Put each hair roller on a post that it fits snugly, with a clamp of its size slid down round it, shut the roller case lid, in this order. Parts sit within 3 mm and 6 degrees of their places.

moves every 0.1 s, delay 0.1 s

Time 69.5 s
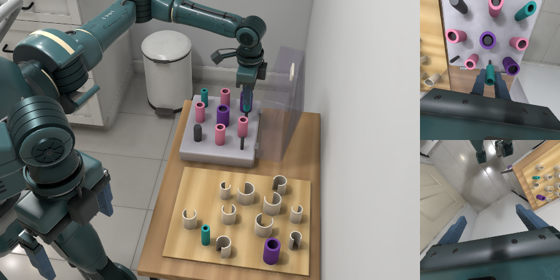C546 R456653346500600500551501586110e388611315 L526732507502600500524500597020e454669533

L500523500
L500522500
L500520500500500500510
L500513500500500500509
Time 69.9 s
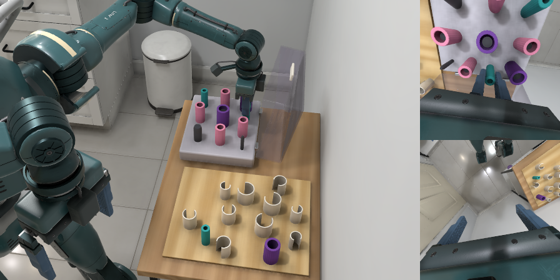C546 R456653346500600500551501586110e388611315 L526740507502600500524500597020e456668532

L500507500
hold
hold
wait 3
L500497500
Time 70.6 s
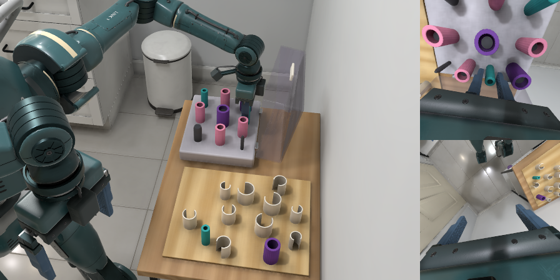C546 R456653346500600500551501586110e388611315 L526742507502600500524500597029e456668532

L500493500
L500483500
L499474498
L497472491
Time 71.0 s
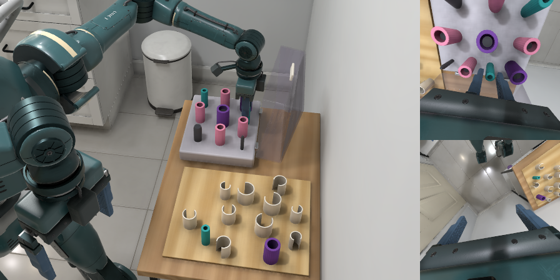C546 R456653346499600500551501586110e388611315 L526735507502600500524500597029e455668533

L496476481500499500504
L493486468
L491496458500499501500
L489502452500499501500
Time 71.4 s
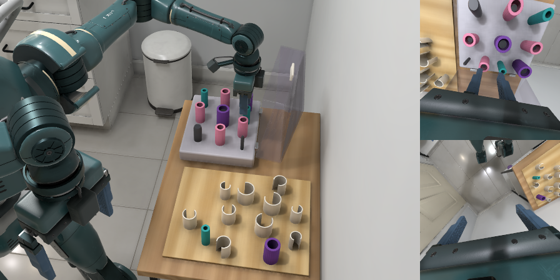C546 R456653346499600500551501586110e388611315 L523728494502600500522500597033e457668532

L488504450500499500500
L488505450500499500500
L488505450500498500500
L487505450
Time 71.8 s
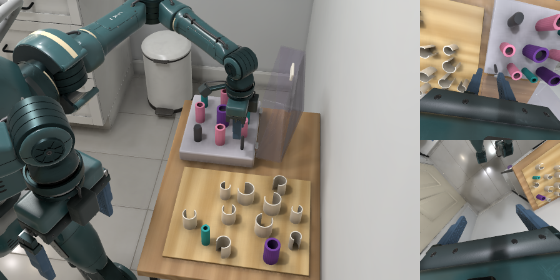C546 R456653346499600500551501586110e388611315 L517730472501600500520499598033e465666527

L487505451499499501500e526495480
Re500498499 L487506451499499501500e528493477
L486506451e527495474
L485506450500499500500e528496471
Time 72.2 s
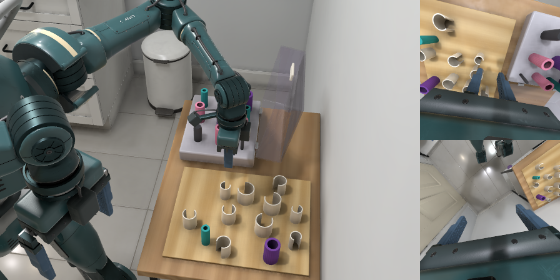C546 R456653346499600500551501586110e388611315 L511733450501600500519500598033e477664517

L484506451500498500500e528495466
L483507452
L483507453499499500500
L484508454499499500500
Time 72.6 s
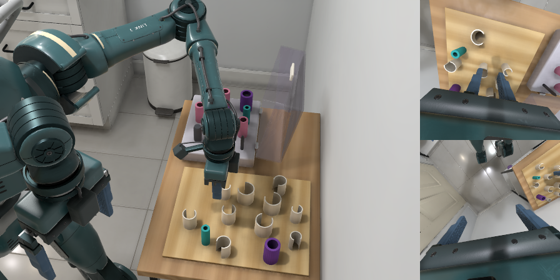C546 R456653346499600500551501586110e388611315 L503736427501600500516500599033e489663501

L485509458
L488509467
L492508478
L496506488
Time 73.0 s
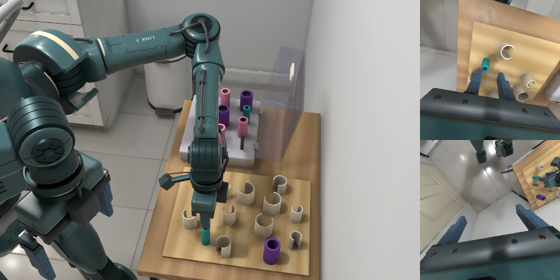C546 R456653346499600500551501586110e388611315 L498740414500600500516500599033e495665487

L499504495
L500502499
L500501500500499501500
hold
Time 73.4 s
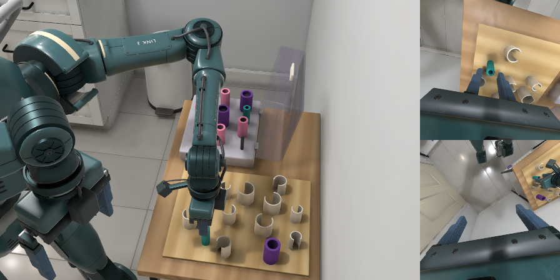C546 R456653346500600500551501586110e388611315 L498741413500600500516500599033e496665486

L500500501500500500500
hold
L500501500
L501507500
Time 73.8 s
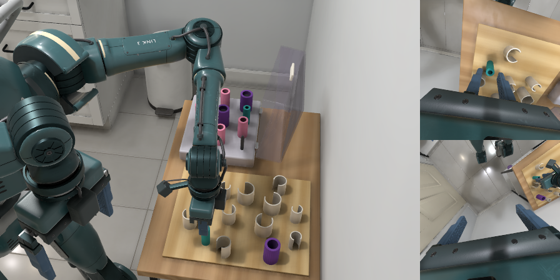C546 R456653346500600500551501586110e388611315 L498741413500600500516500599033e496665486

L501515501e501503497
L500519501
L500518500500500500480
L500513500
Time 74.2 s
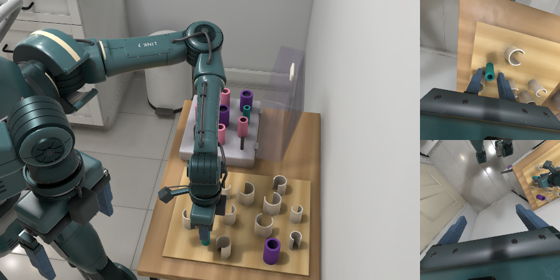C546 R456653346500600500551501586110e388611315 L498748413500600500515500599032e496668484

L500506500
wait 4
L500501500500500500490
hold
hold
L500497500
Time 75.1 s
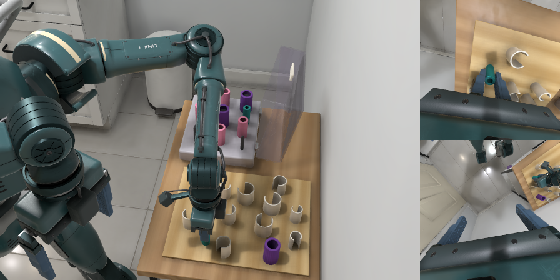C546 R456653346500600500551501586110e388611315 L498750413500600500515500599020e496668484

L500492501
L502480503
L503469508
L506463518
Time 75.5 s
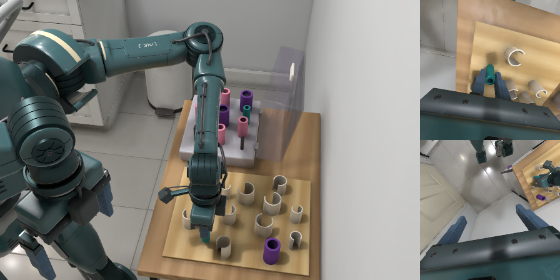C546 R456653346499600500551501586110e388611315 L498743414500600500515500599020e495665488

L510462527e487484532
L513468537e482489538
L515477544e478495540
L517485548e475500540
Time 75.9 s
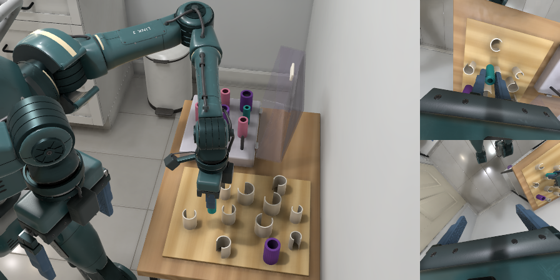C546 R456653346500600500551501586110e388611315 L503729428500600500516500599020e488661504

L518490550
L518493551
L518494552
L517494551
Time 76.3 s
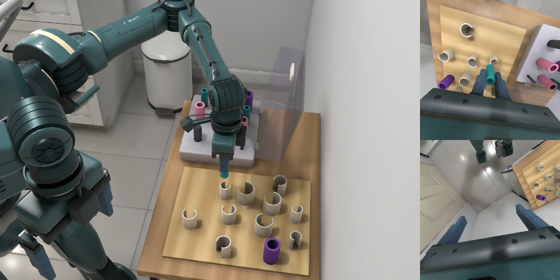C546 R456653346500600500551501586110e388611315 L511724450500600499516501599020e475663519

L517493551
L516494549
L515496546
L512500537
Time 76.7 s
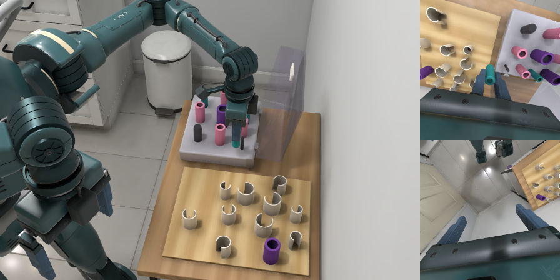C546 R456653346500600500551501586110e388611315 L519721472500600499516500599020e465666527

L508502526
L505503514
L502503506500500500500
L501503502
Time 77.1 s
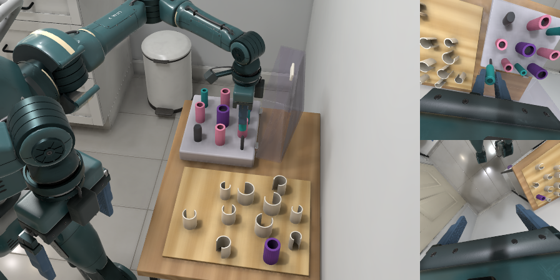C546 R456653346500600500551501586110e388611315 L522722482500600500516500599020e462666529

L500503500
hold
hold
hold
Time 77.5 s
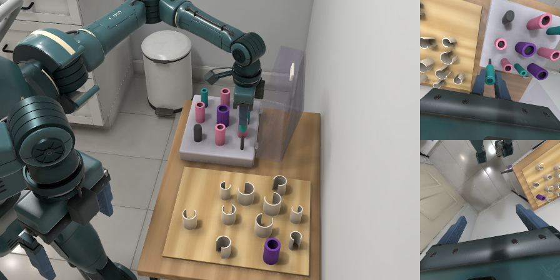C546 R456653346500600500551501586110e388611315 L522723482500600500516500599020e462666529

L500507500
L500514500
L501518500
L500519500
